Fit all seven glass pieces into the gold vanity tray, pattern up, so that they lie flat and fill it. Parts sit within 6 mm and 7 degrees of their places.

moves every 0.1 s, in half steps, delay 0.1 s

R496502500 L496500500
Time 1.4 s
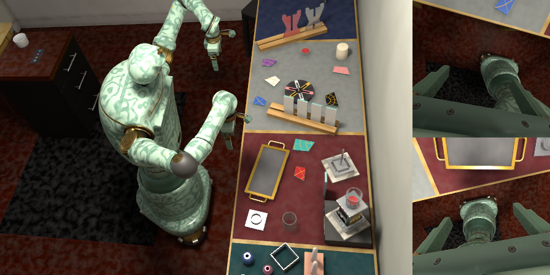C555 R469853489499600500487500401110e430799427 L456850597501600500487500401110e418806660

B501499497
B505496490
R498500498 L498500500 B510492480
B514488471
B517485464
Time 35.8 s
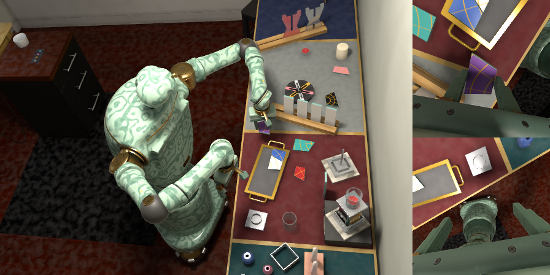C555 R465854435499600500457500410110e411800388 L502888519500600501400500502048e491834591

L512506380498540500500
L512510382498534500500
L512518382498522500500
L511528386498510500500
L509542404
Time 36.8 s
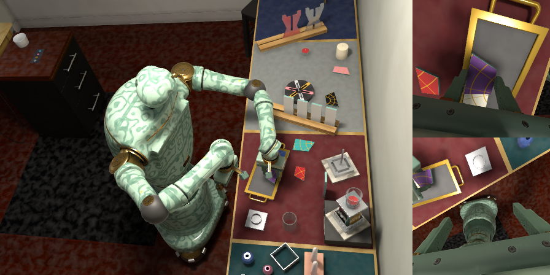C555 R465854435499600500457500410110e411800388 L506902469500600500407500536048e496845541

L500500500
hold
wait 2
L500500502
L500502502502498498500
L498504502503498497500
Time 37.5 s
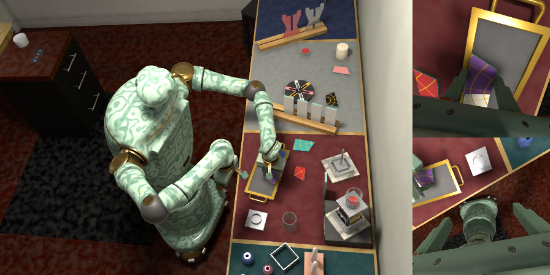C555 R465854435499600500457500410110e411800388 L507903469500600500407500536048e495846541

L498504502
L498506502
L500508502
L500508500
L498506500
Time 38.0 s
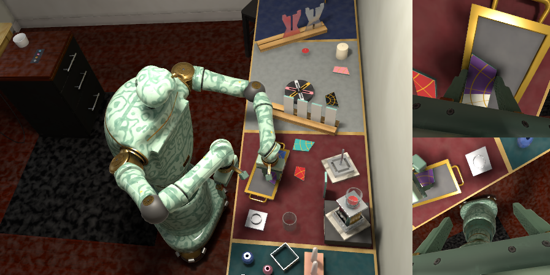C555 R465854435499600500457500410110e411800388 L506905469501600501406501535048e495847541

L498504500
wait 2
L500498502
hold
L500498502500500500510
L498498500500500500507
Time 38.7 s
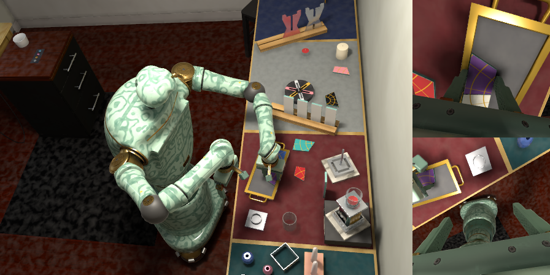C555 R465854435499600500457500410110e411800388 L506906469501600501406501535048e495848541

hold
L500498500500500502500
L501488504
L502472509
L507452522
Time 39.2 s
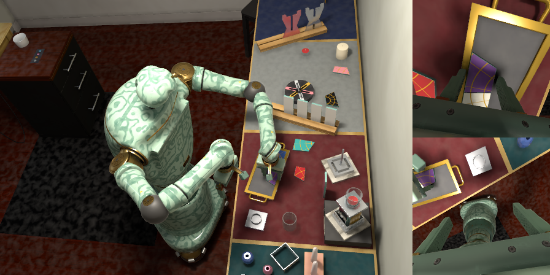C555 R465854435499600500457500410110e411800388 L507904470500600501406500535055e495847541

L518434541
L527426561502492500500
L533426575502480500500
L535430581500468500500
L538434586500458500500
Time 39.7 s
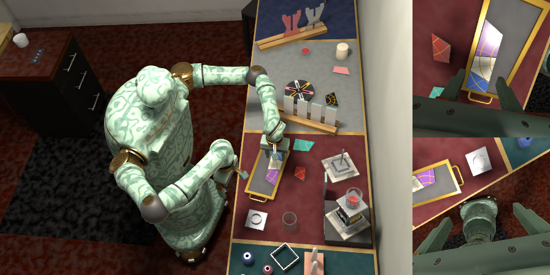C555 R465854435499600500457500410110e411800388 L513886485501600501403501526055e498836553

L540438589502452502500
L539440591502452502500
L539440591502452500500
L539442591502452500500
L538446588500456500500
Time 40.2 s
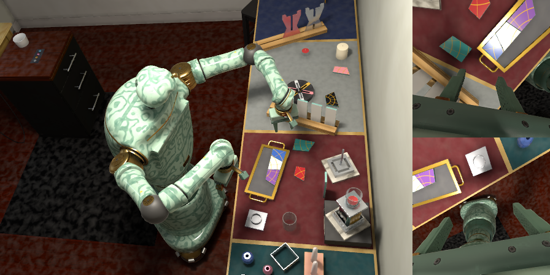C555 R465854435499600500457500410110e411800388 L524869509500600500402500482055e497824574

L537450582500464500500
L531458566502476500500
L521470546
L510482527
hold
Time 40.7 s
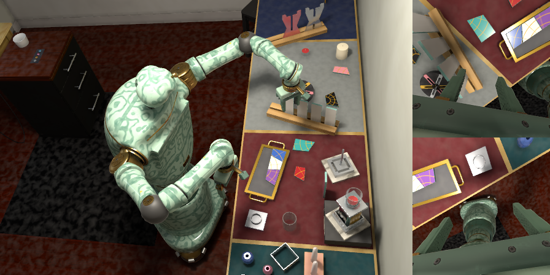C555 R465854435499600500457500410110e411800388 L532859527499600500409500459055e492817585

hold
hold
hold
hold
B502503500
B505509500
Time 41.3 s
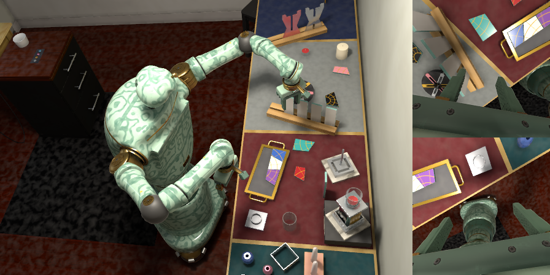C555 R465854435499600500457500410110e411800388 L532858527500600501408500460055e492817586

B509516500
B513522500
B516527500
B518532500
B520535500
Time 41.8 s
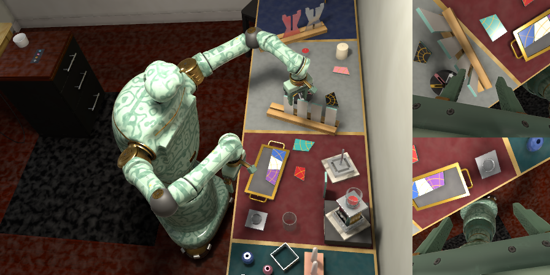C555 R474854441500600500457500410110e420800394 L541858534500600501408500460055e501817592

B521537500
B522538500
B522538500
B521537500
B519534500
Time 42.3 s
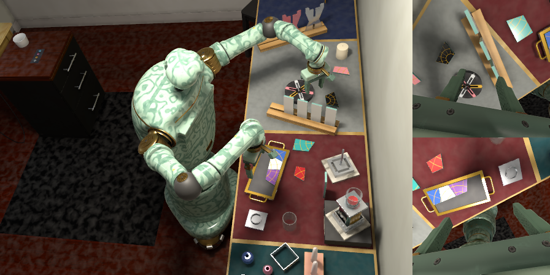C555 R494854455499600500457500410110e439800408 L561858547500600501408500460055e520817606

B518531500
B516527500
B512521500
B509515500
B505509500
